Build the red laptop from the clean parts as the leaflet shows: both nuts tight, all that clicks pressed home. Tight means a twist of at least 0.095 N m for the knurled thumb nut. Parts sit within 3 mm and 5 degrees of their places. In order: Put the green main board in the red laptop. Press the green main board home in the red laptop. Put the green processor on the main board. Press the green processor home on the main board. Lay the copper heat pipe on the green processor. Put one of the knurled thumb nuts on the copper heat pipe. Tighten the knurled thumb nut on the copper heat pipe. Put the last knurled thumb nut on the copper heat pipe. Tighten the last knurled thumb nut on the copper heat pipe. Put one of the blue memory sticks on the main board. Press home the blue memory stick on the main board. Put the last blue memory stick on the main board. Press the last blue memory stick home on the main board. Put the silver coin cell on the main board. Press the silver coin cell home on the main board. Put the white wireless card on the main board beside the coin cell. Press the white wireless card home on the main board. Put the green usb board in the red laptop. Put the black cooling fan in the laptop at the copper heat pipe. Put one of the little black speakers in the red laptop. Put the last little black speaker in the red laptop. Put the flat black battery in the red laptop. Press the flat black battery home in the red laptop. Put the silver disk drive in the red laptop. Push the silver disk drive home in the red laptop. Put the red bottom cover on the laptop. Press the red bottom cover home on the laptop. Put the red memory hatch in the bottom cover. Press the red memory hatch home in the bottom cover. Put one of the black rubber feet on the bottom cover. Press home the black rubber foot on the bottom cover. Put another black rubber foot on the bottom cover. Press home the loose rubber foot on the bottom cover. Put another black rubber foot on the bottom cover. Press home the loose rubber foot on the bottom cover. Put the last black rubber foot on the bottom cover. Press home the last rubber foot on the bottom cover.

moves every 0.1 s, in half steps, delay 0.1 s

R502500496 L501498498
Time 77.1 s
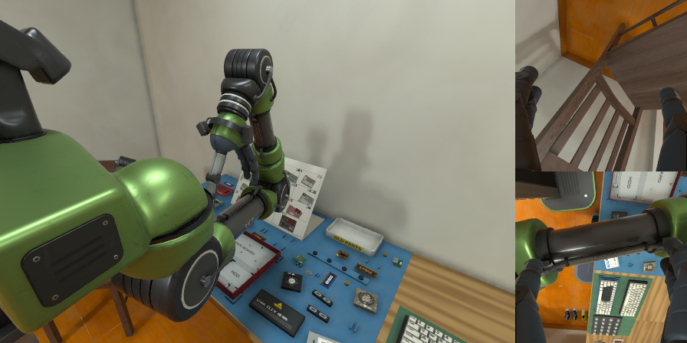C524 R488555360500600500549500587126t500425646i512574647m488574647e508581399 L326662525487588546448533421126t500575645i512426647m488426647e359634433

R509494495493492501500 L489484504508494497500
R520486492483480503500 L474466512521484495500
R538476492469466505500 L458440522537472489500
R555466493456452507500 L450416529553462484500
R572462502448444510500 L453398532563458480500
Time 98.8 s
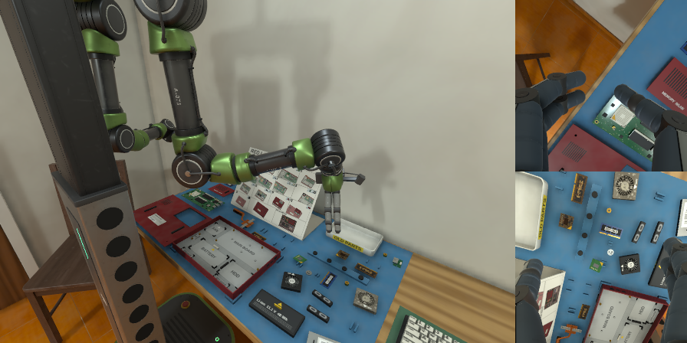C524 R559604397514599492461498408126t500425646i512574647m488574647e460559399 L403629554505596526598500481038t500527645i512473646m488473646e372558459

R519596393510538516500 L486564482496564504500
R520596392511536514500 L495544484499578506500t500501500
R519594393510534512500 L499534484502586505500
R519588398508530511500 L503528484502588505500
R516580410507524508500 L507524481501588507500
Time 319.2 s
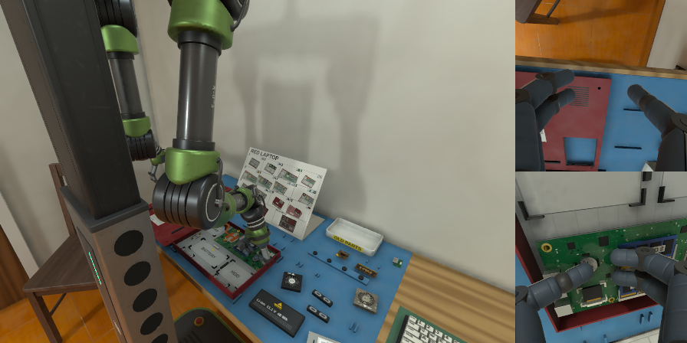C524 R495652413484597515427478565019t500481631i512517631m488517630e470553343 L377632529500600500566500575057t500538646i512463647m488464647e402558440

R501474498t500496502
Rt500504496
Rt500506495
hold
Rt500503498
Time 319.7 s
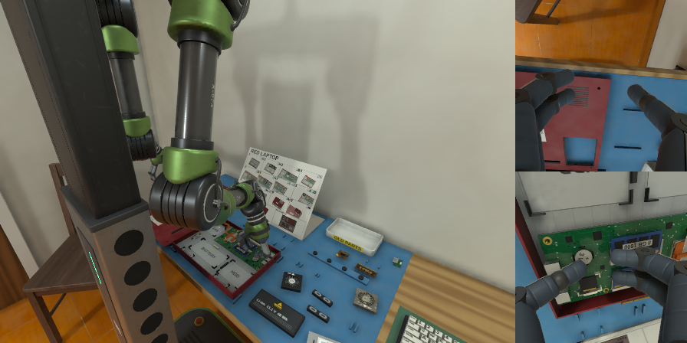C524 R495648413483597516427477565021t500479631i512517631m488517630e470552342 L378632529500600500566500575057t500538646i512463647m488464647e402558440

hold
R500492500
R500484500
R498478499
R499480497
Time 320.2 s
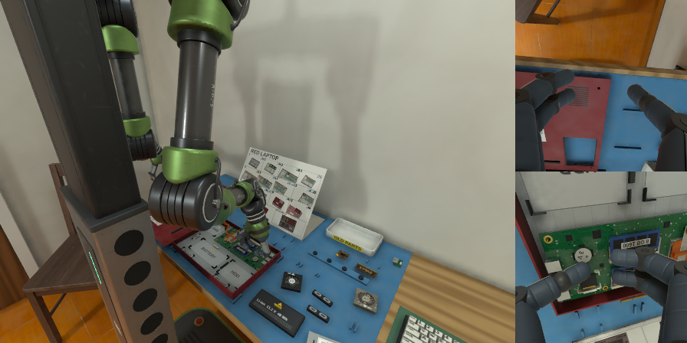C524 R495646414483597516427477565019t500481630i512517631m488517630e469552341 L378632529500600500566500575057t500538646i512463647m488464647e402558440

R499486497
hold
hold
hold
hold
R500500500 B502496500
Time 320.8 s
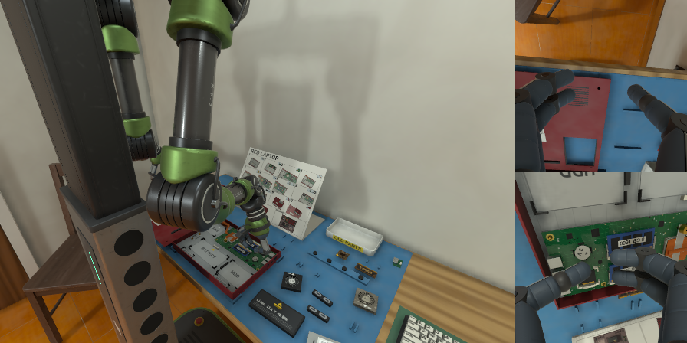C524 R495645413483597516427477565019t500481630i512517631m488517630e469551341 L378632529500600500566500575057t500538646i512463647m488464647e402558440

B506484499
B511470499
B515459499
B516456498
B514461498
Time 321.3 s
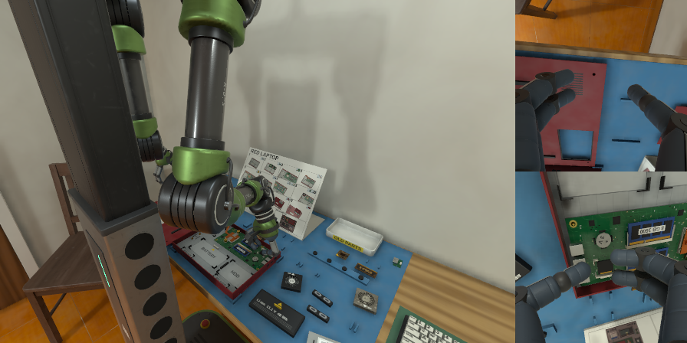C524 R508645408484597516427477565019t500481630i512517631m488517630e484551334 L391633524501600500567499575057t500538646i512463647m488464647e418558433

B509475499
B504491500
hold
hold
hold
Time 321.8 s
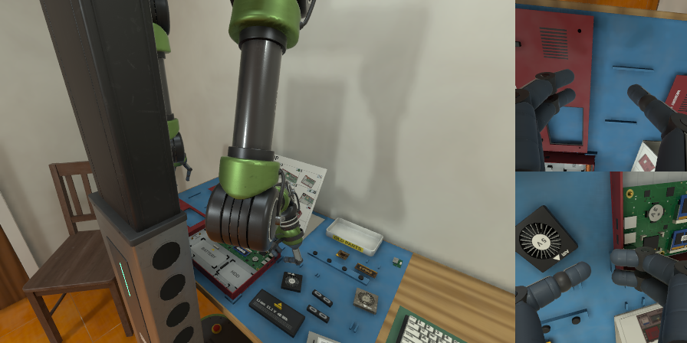C524 R517645404483597516428477565019t500481630i512517631m488517630e492551332 L401632521500600500567500574057t500538646i512463647m488464647e424558432

hold
hold
hold
hold
hold
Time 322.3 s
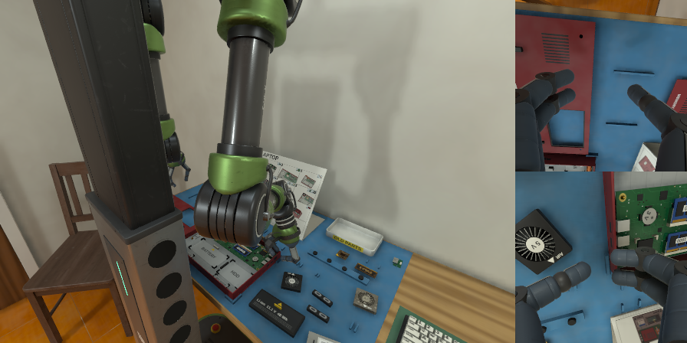C524 R518645404483597516428477565019t500481630i512517631m488517630e491551332 L402632520500600501567500574057t500538646i512463647m488464647e425558431

hold
hold
hold
hold
R508482493500506500500 L521500506t500498500i500502500m500502500
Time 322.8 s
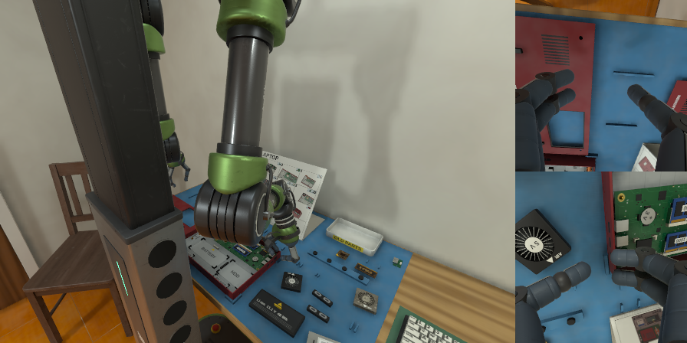C524 R517645405484597516428477565019t500481630i512517631m488517630e491551332 L400632521500600500567500574057t500538646i512463647m488464647e425558431

R518464486498516499500 L544506515t500490500i500510500m500510500
R541458471495534497500 L574512530t500488500i500512500m500512500
R566464457490552497500 L599516540t500488500i500513500m500512500
R586476444486564497500 L617518547t500494500i500505500m500504500
R596484440482570496500 L627518549t500491497i500507498m500507498
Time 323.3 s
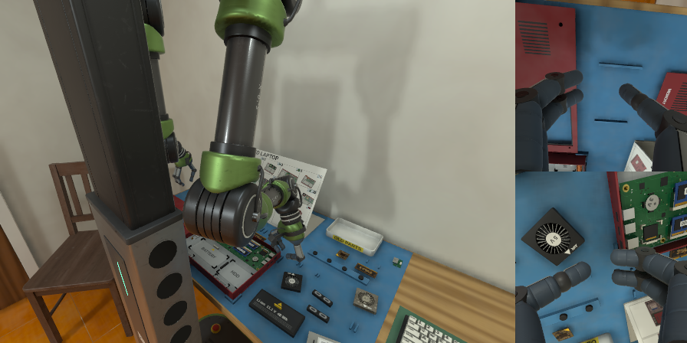C524 R525639400488598516442480579019t500481630i512517631m488517630e483551335 L413634526500600500567500574033t500526646i512475647m488476647e422558432

R607490437478572496500 L631518551t500496500i500504500m500504500
R614492431476570495500 L634518550t500493498i500506498m500505498
R618492424476564495500 L634520550501498498500t500484494i500513496m500513496
R618490420480558495500 L634520550t500498500i500502500m500502500
R617488413487548496500 L631518551t500491497i500508498m500508498
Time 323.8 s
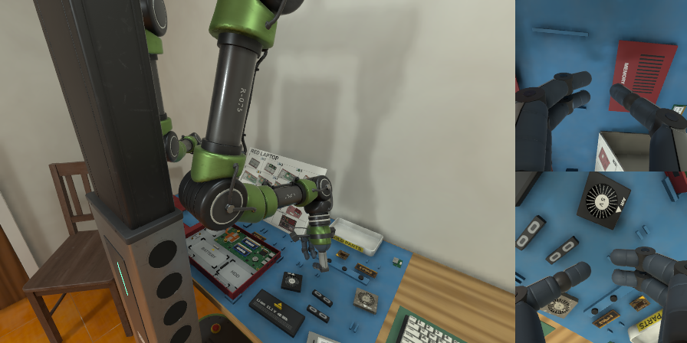C524 R547636386496600505485494599019t500481630i512517631m488517630e481556354 L439639536499600500566501575009t500512642i512486644m488486644e420559442

R614488409492542494500 L632518549t500508504i500495503m500495503
R613488406494534495500 L632518549i500496502m500496502
R611488406496528496500 L630520549
R607488410497522496500 L618528545
R598488419497518496500 L599536538
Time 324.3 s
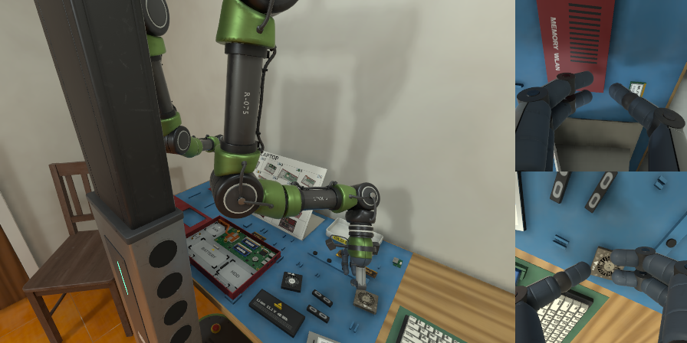C524 R570634368499600502512499599019t500481630i512517631m488517630e493559366 L466643547500600500566500575019t500519645i512483647m488483646e427557460

R577490438496514498500 L566540524
R554492458 L534536512
R529496477 L510524503
hold
hold
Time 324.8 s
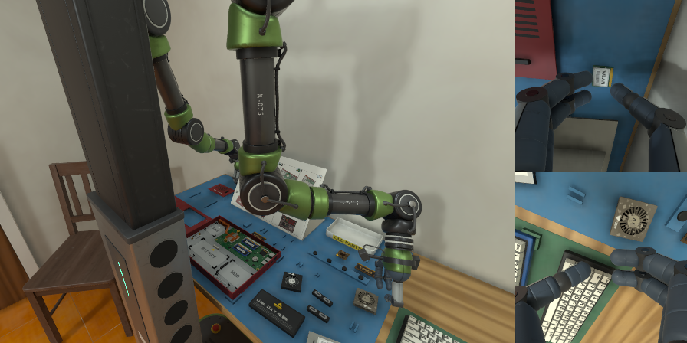C524 R584633358500600500520500598019t500481630i512517631m488517630e503559368 L477650551500600500566500575019t500519646i512482647m488482646e433554469

R499498497
hold
hold
L498508499500498500500
L497516501
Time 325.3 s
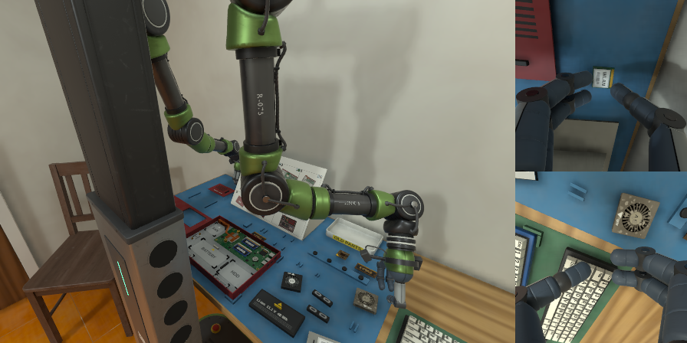C524 R584633358500600500520500598019t500481630i512517631m488517630e503559368 L477651551500600500566500575019t500519646i512482647m488482646e433554469

L497520501
L497520501
L498518499
R498500499 L498514499
hold
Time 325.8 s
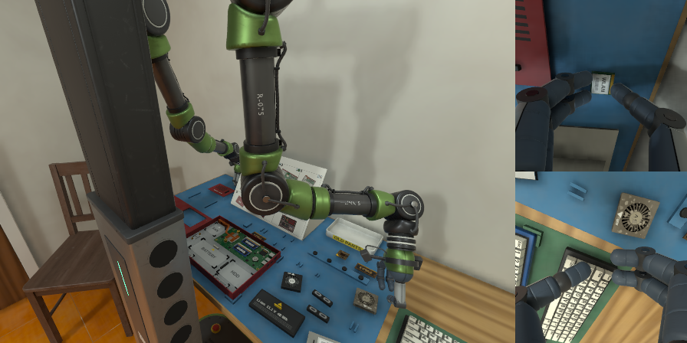C524 R584633358500600500520500598019t500481630i512517631m488517630e503559368 L477655552500600500565500576019t500519646i512482647m488482646e434553472

L498502499
hold
hold
hold
Lt500495500i500505500m500505500
hold
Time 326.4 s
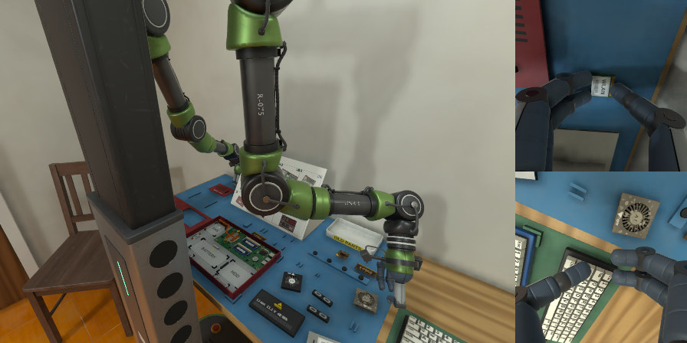C524 R584633358500600500520500598019t500481630i512517631m488517630e503559368 L477655552500600500565500576018t500518646i512482647m488483647e434552473

Lt500495500m500505500
Lt500495500i500506500m500505500
Lt500499500i500506500m500501500
Lt500499499i500502499m500501499
Lt500495498i500504498m500504498
Lt500493497i500505497m500505498
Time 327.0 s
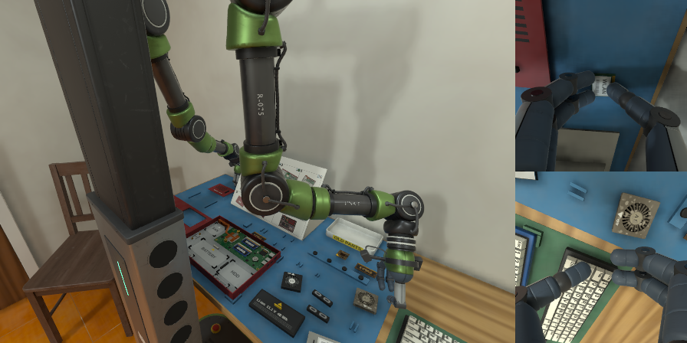C524 R584633358500600500520500598019t500481630i512517631m488517630e503559368 L477655552500600500565500576012t500515646i512485647m488487647e435552473

L498502499500500500500
Li500505498
Lt500493497m500506498
Lt500492497i500506498m500507498
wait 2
L499492497
L499482497500502500500
L499468497500512500500
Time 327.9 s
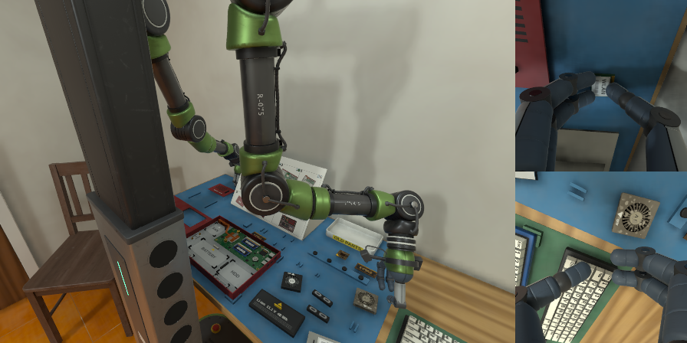C524 R584633358500600500520500598019t500481630i512517631m488517630e503559368 L477655552500600500565500576006t500512645i512488645m488489646e434553472

L498458499502524501500
L496454496502542501500i500501500
L492456494500556500500
L488460492501564498500
L485466490501568498500
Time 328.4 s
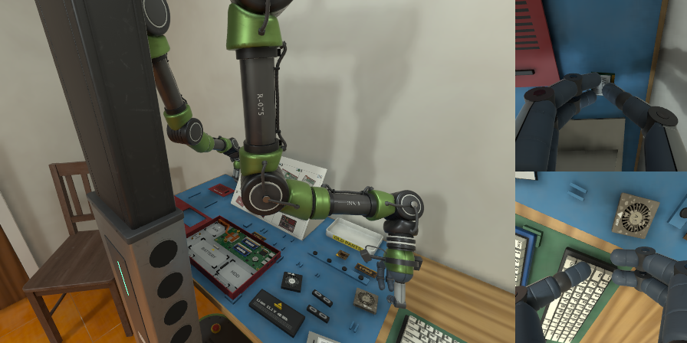C524 R584633358500600500520500598019t500481630i512517631m488517630e503559368 L476646551499600501584500554003t500510644i512491644m488488647e431554469

L481474488501570498500
L480478486500570500500
L477482484500570500500
L477486484500570500500
L475490483501570498500
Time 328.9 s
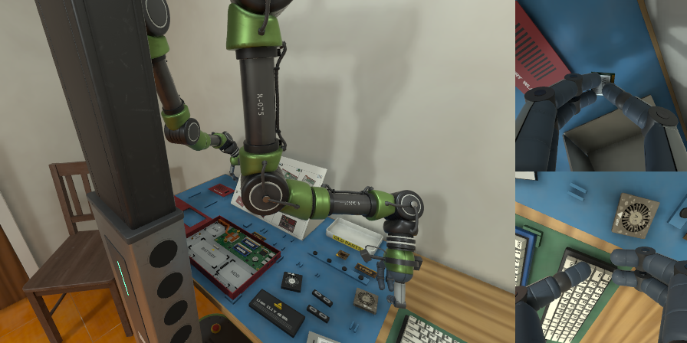C524 R584633358500600500520500598019t500481630i512517631m488517630e503559368 L472642548500600501600500508003t500510644i512491644m488488647e429554470

L476494481500570500500
L475496483502568501500
L475498483502568501500
L475498483500568500500
L476500481500570500500
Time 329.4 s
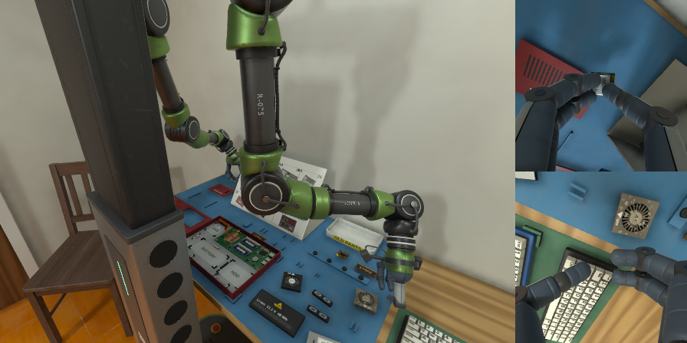C524 R584633358500600500520500598019t500481630i512517631m488517630e503559368 L467641545501600502592500460003t500510644i512491644m488488647e429553474

L475500483502570501500
L477500484502570501500
L478500482501568503500
L478500482501568503500
L478500485501568503500
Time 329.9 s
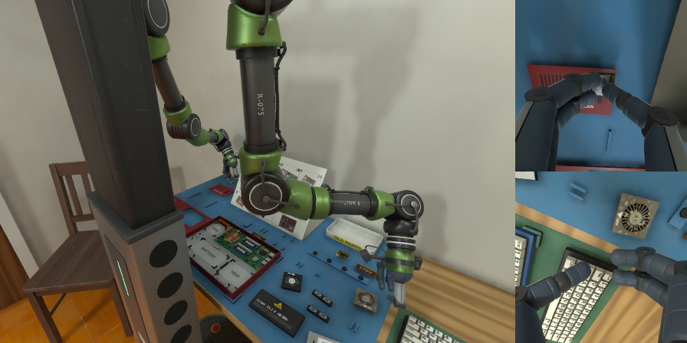C524 R584633358500600500520500598019t500481630i512517631m488517630e503559368 L463642542501600503565501424003t500510644i512491644m488488647e430551477

L477500484501570503500
L478502482501570503500
L478500482501570503500
L478500482501568503500
L479500483501568503500
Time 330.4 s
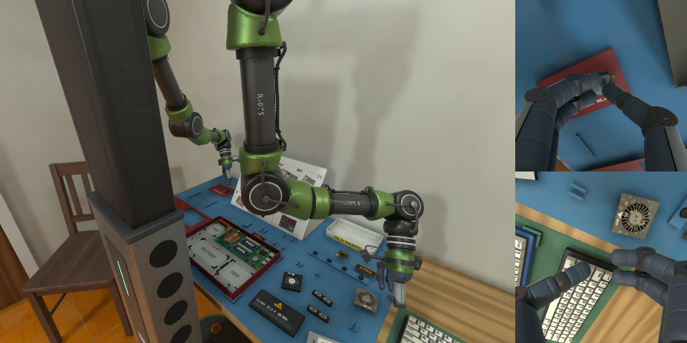C524 R584633358500600500520500598019t500481630i512517631m488517630e503559368 L458642539502600504517503401003t500510644i512491644m488488647e431551478

L478500482501568503500
L478500482501570503500
L478500482501570503500
L478500482501570503500
L477498484501568503500
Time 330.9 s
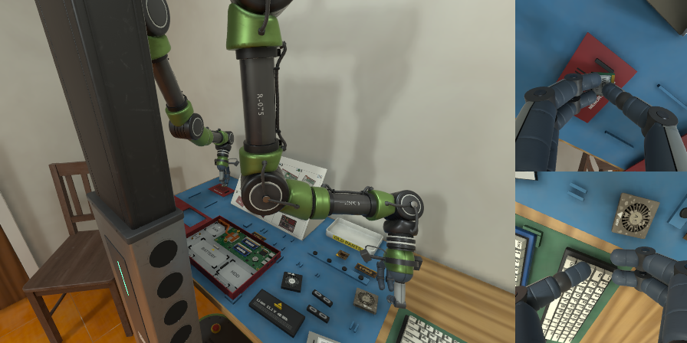C524 R584633358500600500520500598019t500481630i512517631m488517630e503559368 L454642535502600504468504405003t500510644i512491644m488488647e432552475

L477498484501568503500
L476500481501568503500
L478500482501570503500
L476500481501570503500
L476498481503570504500
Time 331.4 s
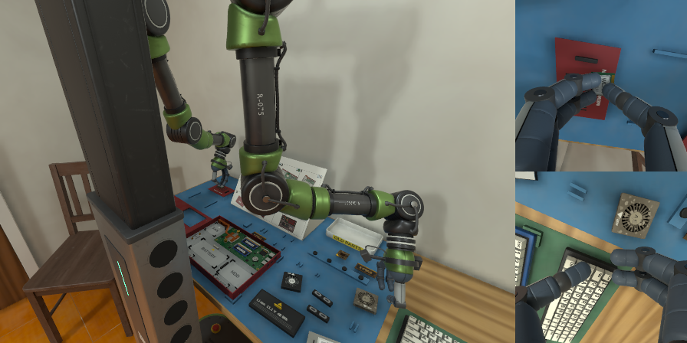C524 R584633358500600500520500598019t500481630i512517631m488517630e503559368 L450642533502600503431504428003t500510644i512491644m488488647e431554468

L474498480503568504500
L474498480501568503500
L475498479500568504500
L475498479500570504500
L476498477501570503500
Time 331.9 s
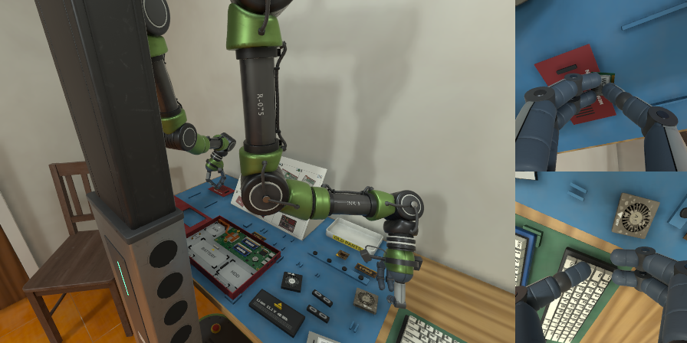C524 R584633358500600500520500598019t500481630i512517631m488517630e503559368 L445642529502600503405503469003t500510644i512491644m488488647e427557457

L475498474501570503500
L478498471501568503500
L479498470501568503500
L483498467501568503500
L486498464501570503500
